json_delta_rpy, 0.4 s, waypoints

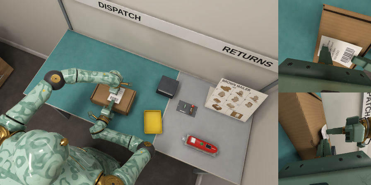R 470 -15 96, 96 7 -27, 26 2 96, 0. L 566 -4 93, 15 1 -99, -99 -8 -15, 0. Base. Camera 157 -275 1235, 36 11 -93, 41 -91 5

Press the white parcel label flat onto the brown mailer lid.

{"right": {"position": {"x": -2.0, "y": -0.4, "z": 1.9}, "grip": 0.14}, "left": {"position": {"x": 0.4, "y": -0.3, "z": -3.1}, "rotation": {"roll": -0.1, "pitch": 0.0, "yaw": 0.0}}, "base": {"forward": 0.1, "left": 0.1, "turn_left": 0.0}}
